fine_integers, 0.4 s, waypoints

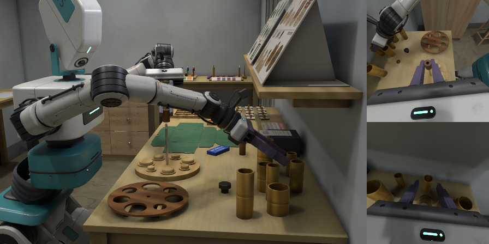R 746 -169 104, 82 0 -58, 0 -100 0, 60. L 393 -14 200, 12 -70 -70, -98 -17 0, 22. Base. Camera 579 -1248 458, -10 97 -23, 99 10 -2
74620,-16933,10352,27894,-7,14447,5959,39348,-1403,20050,19269,-16166,8011,2159,0,0,0

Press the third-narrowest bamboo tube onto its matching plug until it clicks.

76318,-16925,9155,27893,-8,14448,5959,39340,-1415,20048,19266,-16169,8016,1075,-2,-1,0
